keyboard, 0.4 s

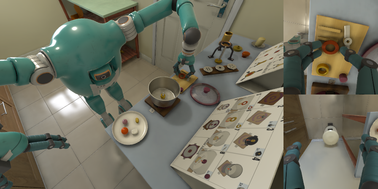R -301 369 67, 0 100 0, 72 0 69, 126, tips 0 -75 146, 12 74 147, -12 74 147. L 219 529 560, 4 100 3, 79 -1 -62, 40, tips 0 29 146, 12 -28 147, -12 -28 147. Base. Camera 1422, -4 79 62, 100 5 0

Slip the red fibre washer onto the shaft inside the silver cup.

L> f6 x1
